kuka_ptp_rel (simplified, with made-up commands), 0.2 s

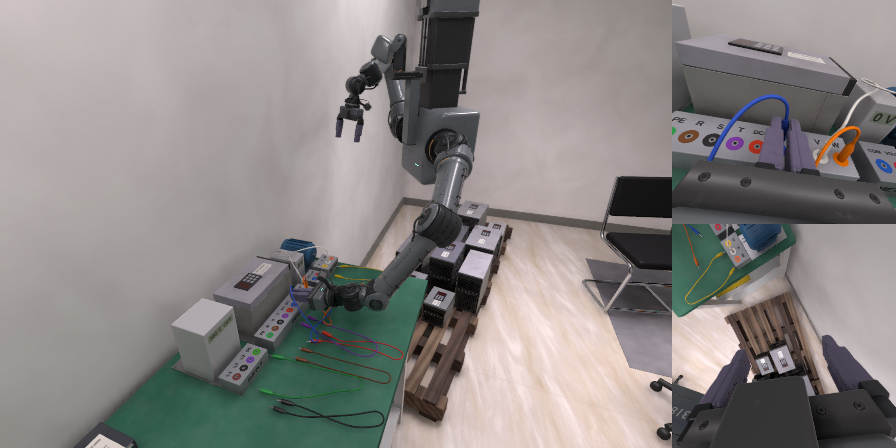R joints -1 141 47 138 -53 48 146, 312 -185 482, 18 5 -98, 61 -79 7, 94. L joints 60 59 -119 77 42 11 -97, 599 344 87, 82 -52 -23, -53 -85 0, 10. Torso joints 511. Base. Camera 605 1297 817, -14 -88 -45, -99 17 -2

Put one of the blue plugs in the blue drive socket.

R: PTP_REL {A1 -0.02, A2 0.01, A3 0.03, A4 0.01, A5 0.04, A6 -0.01, A7 0.06}
L: PTP_REL {A1 -0.98, A2 -0.61, A3 0.26, A4 -1.22, A5 0.63, A6 0.33, A7 0.28}
L: GRIP(0.0)
